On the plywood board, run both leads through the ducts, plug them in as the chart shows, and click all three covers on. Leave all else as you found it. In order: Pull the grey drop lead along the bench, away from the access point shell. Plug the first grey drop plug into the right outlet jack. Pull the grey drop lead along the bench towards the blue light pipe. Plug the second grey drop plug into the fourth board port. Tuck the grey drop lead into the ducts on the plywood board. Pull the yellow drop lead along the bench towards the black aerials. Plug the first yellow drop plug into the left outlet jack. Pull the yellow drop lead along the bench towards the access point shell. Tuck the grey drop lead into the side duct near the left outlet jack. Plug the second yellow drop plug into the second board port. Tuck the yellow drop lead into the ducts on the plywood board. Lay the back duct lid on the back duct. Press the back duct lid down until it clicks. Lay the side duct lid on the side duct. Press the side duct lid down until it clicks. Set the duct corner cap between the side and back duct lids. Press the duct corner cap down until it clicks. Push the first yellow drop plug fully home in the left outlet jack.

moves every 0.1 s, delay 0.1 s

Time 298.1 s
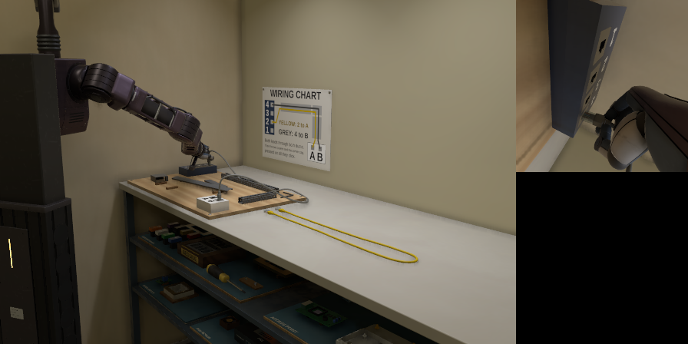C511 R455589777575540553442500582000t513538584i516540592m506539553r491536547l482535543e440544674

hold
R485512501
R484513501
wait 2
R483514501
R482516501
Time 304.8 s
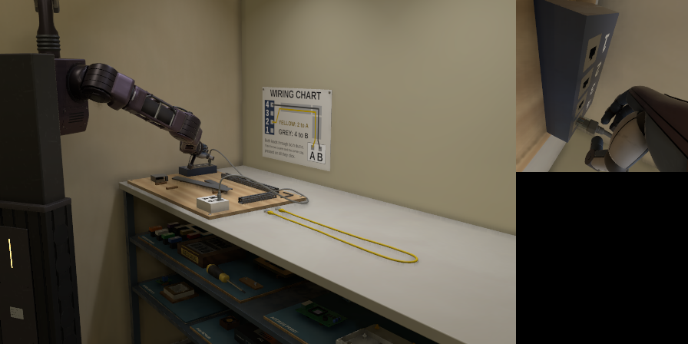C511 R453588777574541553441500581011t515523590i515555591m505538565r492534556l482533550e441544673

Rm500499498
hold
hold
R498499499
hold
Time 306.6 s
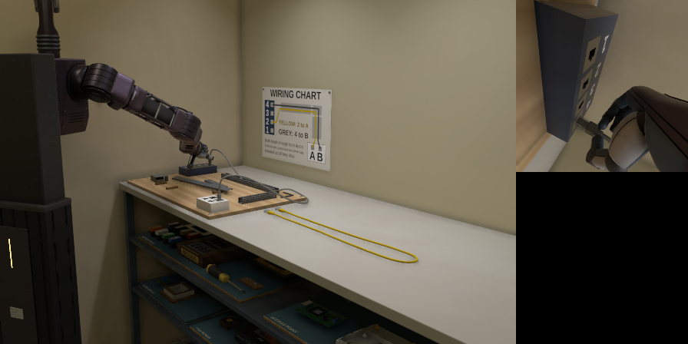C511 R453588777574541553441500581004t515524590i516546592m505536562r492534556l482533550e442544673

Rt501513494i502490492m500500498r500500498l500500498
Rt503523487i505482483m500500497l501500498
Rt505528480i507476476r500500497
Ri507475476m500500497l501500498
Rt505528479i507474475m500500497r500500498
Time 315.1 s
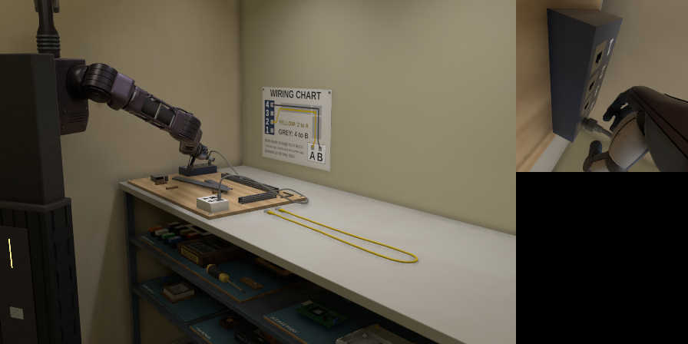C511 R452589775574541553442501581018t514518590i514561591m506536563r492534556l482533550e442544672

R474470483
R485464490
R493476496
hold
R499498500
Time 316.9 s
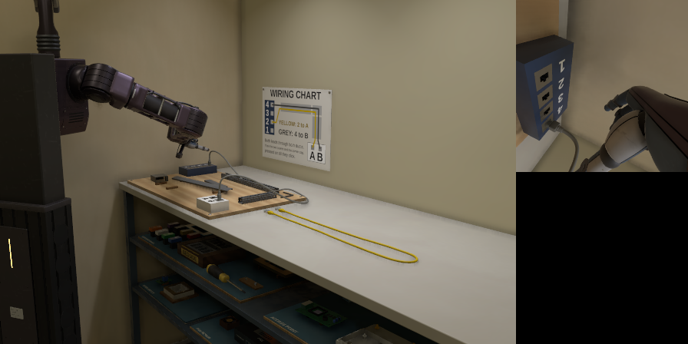C511 R444576770574541553441500581060t513490603i513588604m506536563r492534556l482533550e448539667

R511497480503512515500t500513501i500485501
R511498480503512515500t500512500i500487500
R511497481503512514500t500511500i500487500
R511497481503513514500t500512500i500488500e507497486
R510497481502513514500t500512500i500488500
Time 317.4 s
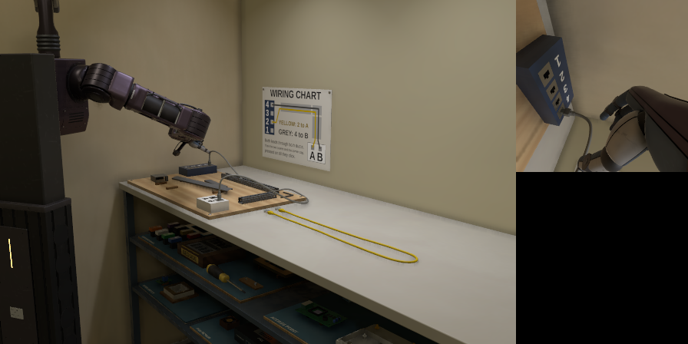C511 R449575760571557541461484591034t513506605i513568605m506536563r492534556l482533550e451540660

R511498481502512514500t499510500i500488500
R511498481503512515500t499509500i500489500
R512498481503513515500t500510500i500495500
R512498481502513514500t500511500i500497500
R512500482502512514500t501512497i502486496m500500499r500500499
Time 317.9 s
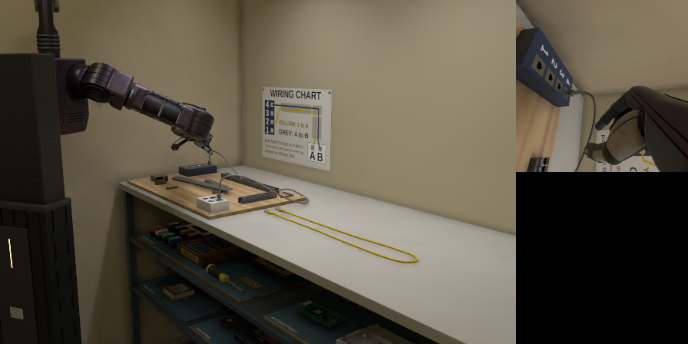C511 R455575751563572530486473595012t512520605i513552606m506536563r492534556l482533550e454539652

R515501483503512514500t500504500i500499500r500499500
R516503484503512515500t501514495i502487495r500500499
R517504484502513515500t500498501i499506502r500500501
R518505485502513515500m500500501
R518505486502512515500
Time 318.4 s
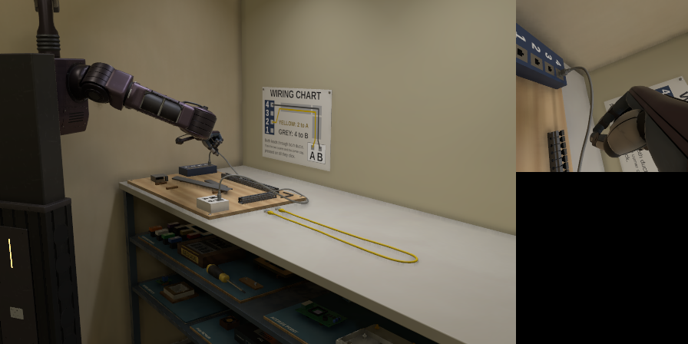C511 R463577740545587520518469593000t513534603i514543604m506536562r492534555l482533550e457537645

R519506486502512514500
R519507486502512514500i500501500
R519507486502513515500
R519507486502512515500
R520507485502513514500
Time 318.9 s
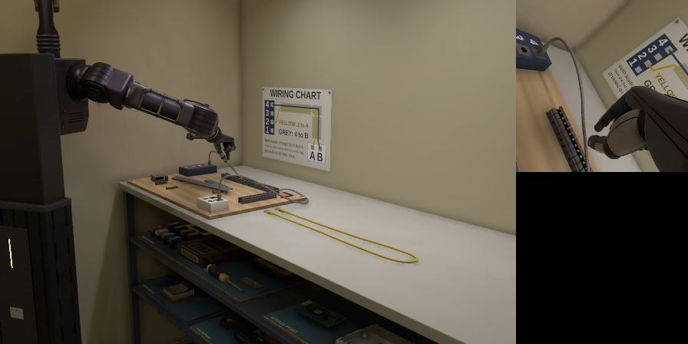C511 R472580734526595516544474586001t513529604i513549606m506536563r492534556l482533550e458535639

R519507485502512514500
R519507485502512515500e504491492
R519507486503512515500
R519507486503512514500
R519508485502512514500
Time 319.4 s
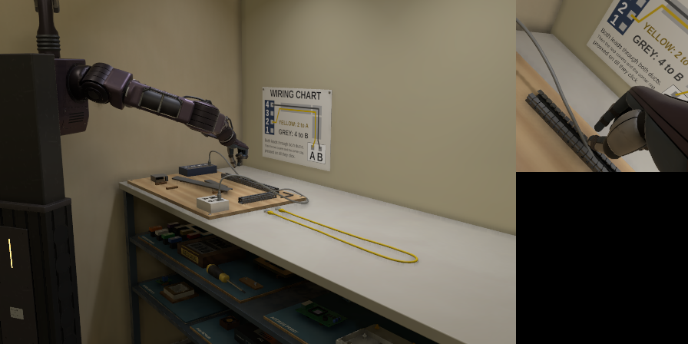C511 R483585725500599517570488571002t513529604i513549606m506537563r492534556l482533550e460532635

R518507486502512514500
R511504492501508509500
R503501497
hold
hold
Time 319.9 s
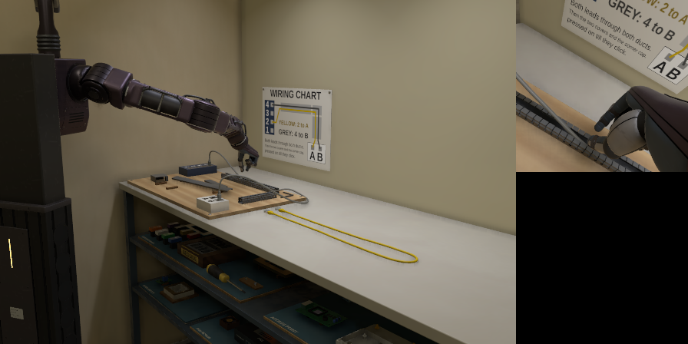C511 R490588720484597521581500559002t513529604i513549606m506537563r492534556l482533550e460531633

Rt500506500i503498500
Ri504494499
hold
hold
hold
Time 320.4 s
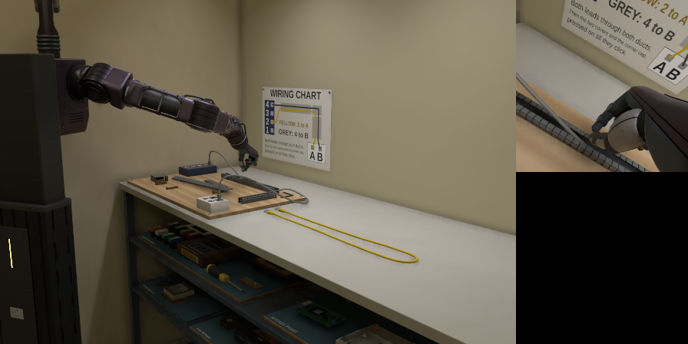C511 R490588720485597521581500559000t513533604i517546605m506537563r492534556l482533550e460531633

hold
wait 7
R499507501
R499514502
R498518504
R495516507499500499500
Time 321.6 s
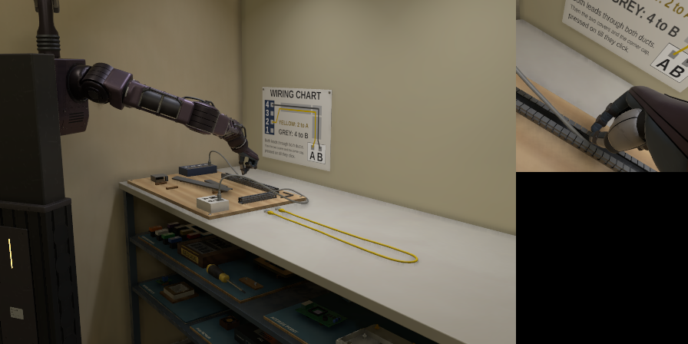C511 R490591721485597521581500559000t513534605i517544605m506537563r492534556l482533550e460533634

R487510517496500497500
R479503528493500495500
R474500534492500494500t501500499
R474500535492500494500t501500499
R477500531493500495500
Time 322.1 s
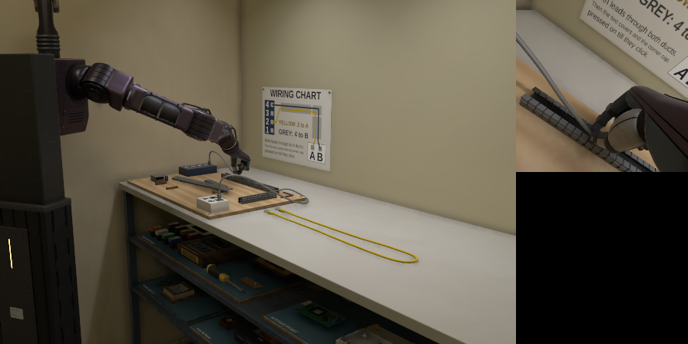C511 R483595730490599513581500559000t512535604i517544605m506537563r492534556l482533550e456539645

R479499526495500496500t501501499
R481499523497500497500t501501500i500499499
R483499522497500497500
R483499522497500497500
R483500522498500498500
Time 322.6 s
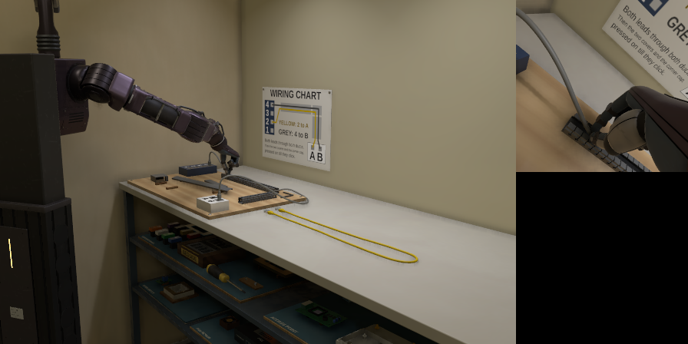C511 R473595744497600504581500559000t513534604i517544604m506537563r492534556l482533550e450542661

R484502520498500498500
R486504517
R490508512499500499500t502501501
R496512508t503501501i500499500
R502509506t503501501
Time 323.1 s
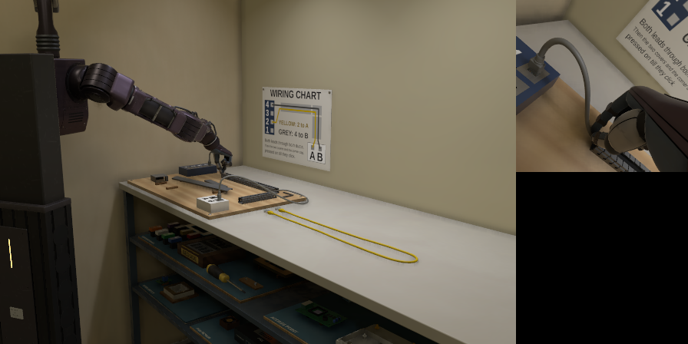C511 R466597754500600500581500559000t511535604i517544604m506537563r492534556l482533550e443543672

R505503505t502500500
hold
R501501501
hold
hold
R500495500t502493500i498504501
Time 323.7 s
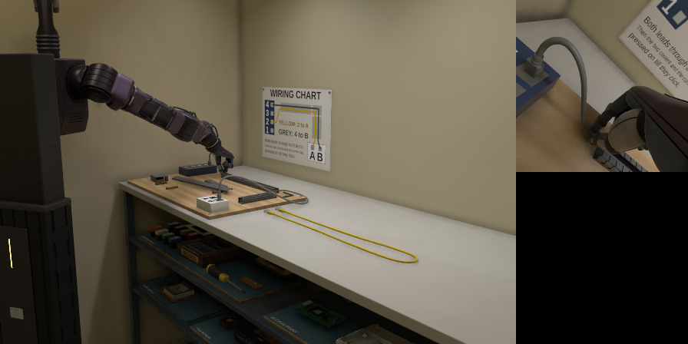C511 R468599756500600500581500559000t511533605i517543604m506537563r492534556l482533550e440543675

R500489499t502488499i496512501e507493497
R501481495501500501500t502487499i497512501
R503474489503500502500t502490499i497508500
R504468482504500503500t501493500
R505467479505500504500t500501501
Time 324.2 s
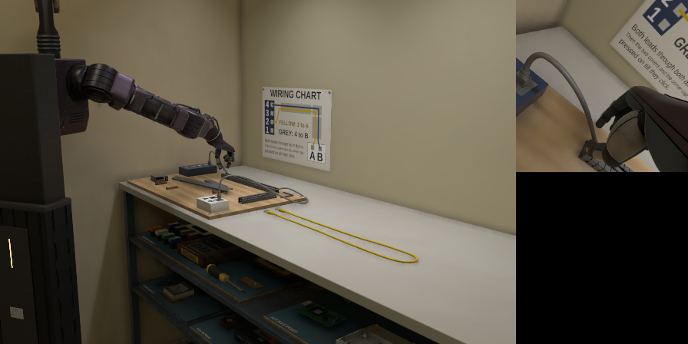C511 R469590753498600503581500559014t513520604i513555605m506537563r492534556l482533550e445540671

R503478485t499504501
R500491494
hold
hold
R509502486502500501500t500505500i500496500
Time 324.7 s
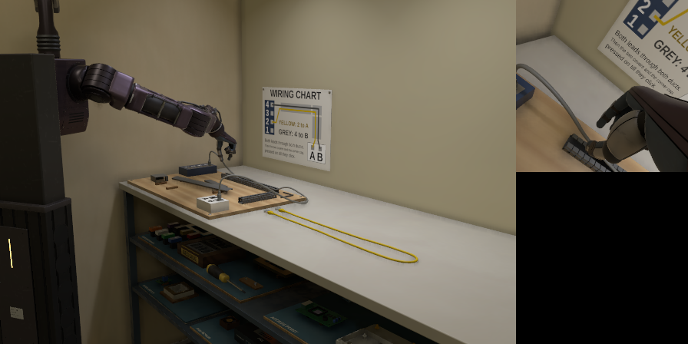C511 R470583748495600506581500559011t512523605i513555605m506537563r492534556l482533550e451538663

R520504471503500502500t500505500
R525505464504500503500t500505500i500496500
R524507465504499503500t501506499i501495499m500500499r500500499
R523511466505499503500t502521492i503480492m500500498r500500498l501500499
R521513470506500504500t501509497i501492497m500500499r500500499l501500500
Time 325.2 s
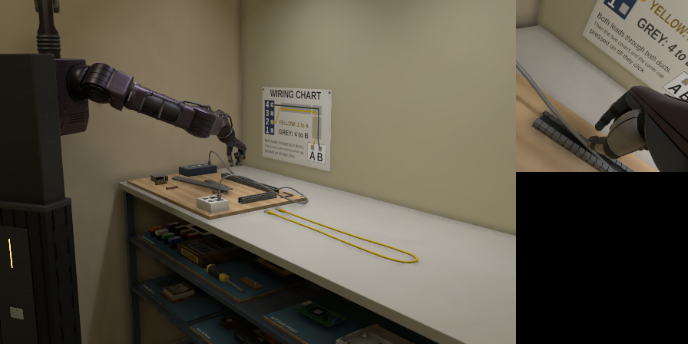C511 R481586734491599512581500559000t513530604i513549605m506537562r492534556l482533550e456537649

R512509481t502518492i503484492m500500498r500500498l500500498
R504503493t499496502i499505502m500500501r500500501l500500501
Rt500497501i500504502m500500499r500500499l500500499
Rt500493502i499506503m500500502r500500501l500500501
Ri499504501r500500501l500500501
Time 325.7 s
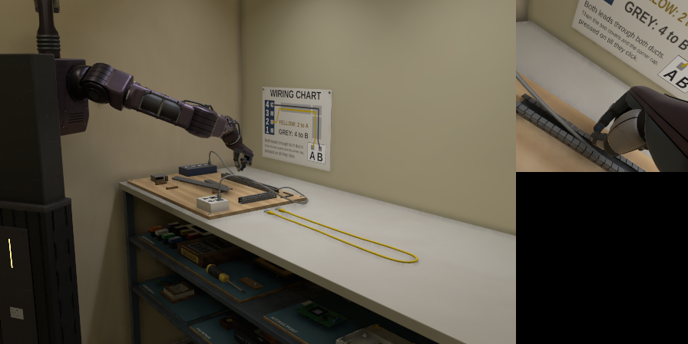C511 R485589727488598517581500559000t513533603i514547604m506537561r492534554l482533549e458536640

Ri499502501
Rt500504500i504494499
hold
hold
hold
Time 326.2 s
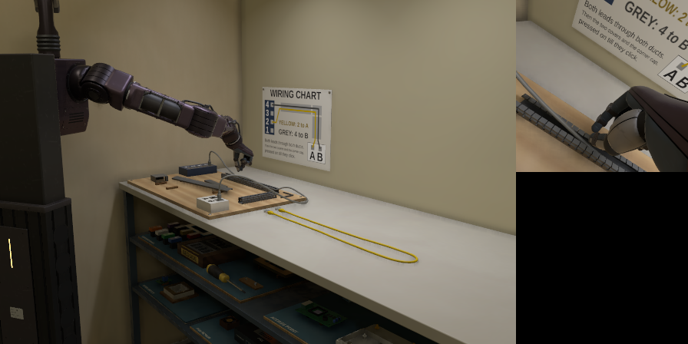C511 R485589727488598516581500559000t513533604i517545605m506537563r492534556l482533550e458536640

hold
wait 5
R499506499499500499500
R499513499498500499500
R495515504497500498500
R491512511496500497500
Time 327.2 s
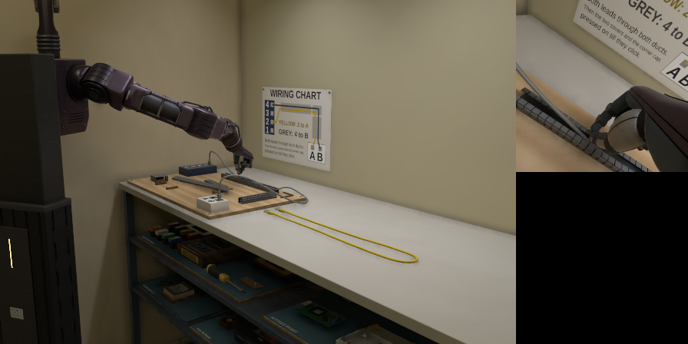C511 R485593727489598514581500559000t513534604i518544605m506537563r492534556l482533550e458537641

R485506519496500496500e493507523
R480501526495500496500e491505528
R479500527495500496500t501501500
R480499525496500497500
R482500523497500497500t501501499
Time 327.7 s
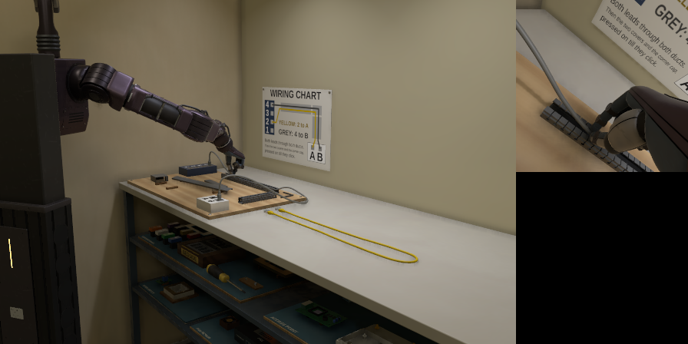C511 R477595738495600506581500559000t513534604i518544605m506537563r492534556l482533550e453541653

R483500521498500498500t501502499
R483500521498500498500
R483500521497500498500
R483501521497500498500t500501500
R485503518498500498500
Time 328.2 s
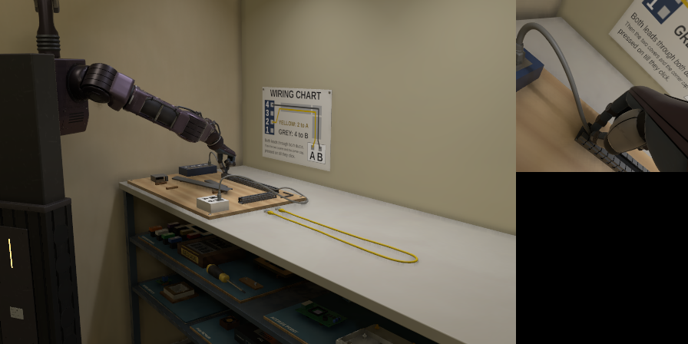C511 R469595750499600501581500559000t513535604i518544605m506537563r492534556l482533550e447543666

R490508512i500499499
R496511507t502500501
R502508505t502500500
R505503505
hold
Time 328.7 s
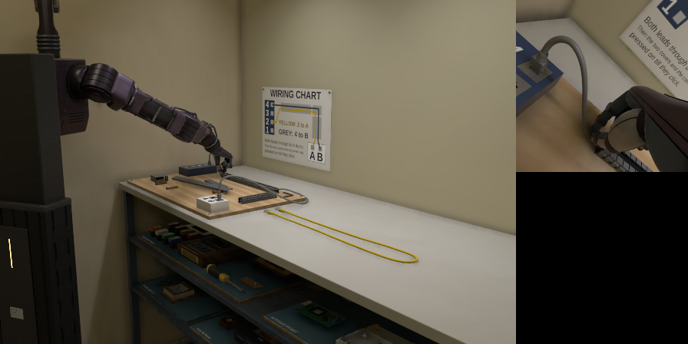C511 R467599755500600500581500559000t511534604i518544604m506537563r492534556l482533550e441544674

hold
R500500500
R500500500
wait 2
R499498500
R499496500
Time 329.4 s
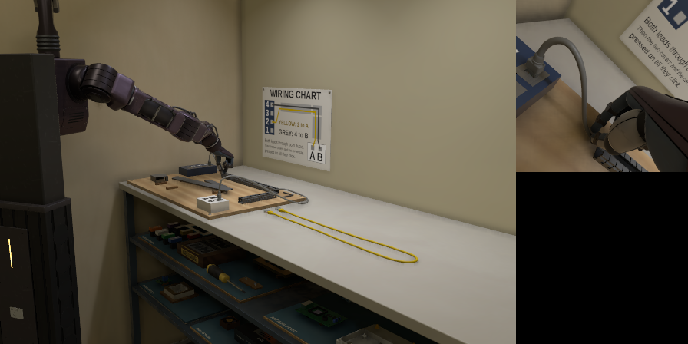C511 R468599756500600500581500559000t511534604i518544604m506537563r492534556l482533550e441543675

R500494500
R500493500
R499492500
R498491500
R499490499
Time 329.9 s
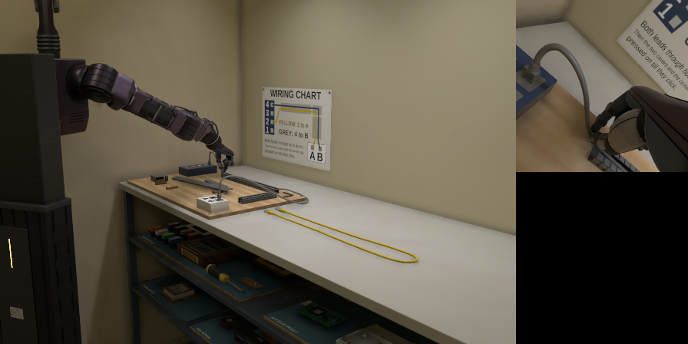C511 R468596756500600500581500559000t512534604i518544604m506537563r492534556l482533550e441542674

R499490499
R499490499
R499491499
R499494499
hold
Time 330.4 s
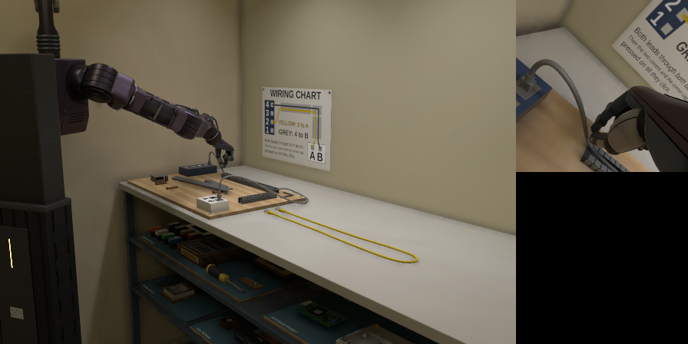C511 R468591756500600500581500559000t513534604i518544604m506537563r492534556l482533550e443541674

hold
hold
R501490494504499503500
R503481489508497505500e519494476
R502481487509492504500
R499485488509487503500
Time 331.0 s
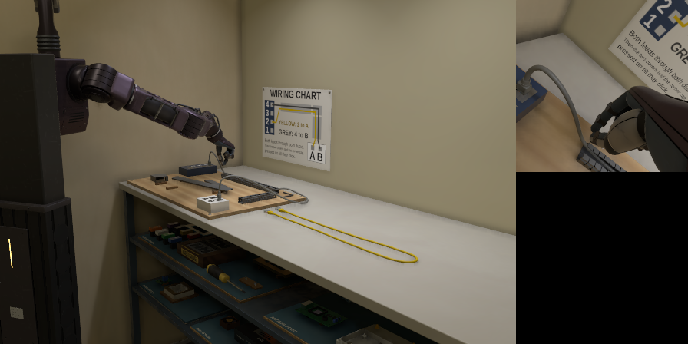C511 R469587754496600506580500560000t513534604i518544604m506537563r492534556l482533550e447540669

R496489489509485502500
R495491490508485501500
R495492490508484501500
R495492490508484501500
R495491490508484501500
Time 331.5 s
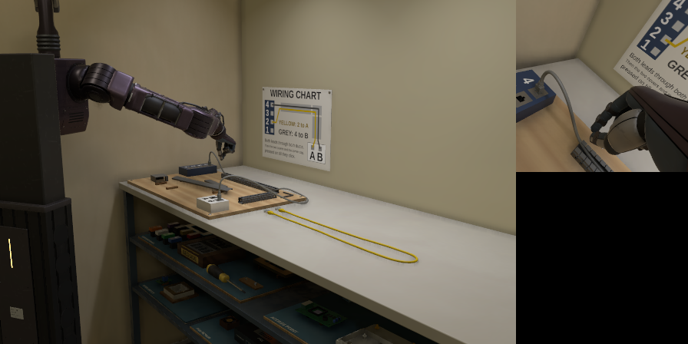C511 R467582749490598519561491578000t513534604i518544604m506537563r492534556l482533550e454538654

R495491490508484501500
R495492490509484501500
R495492490509484501500
R495492490508484501500
R496492490508484501500
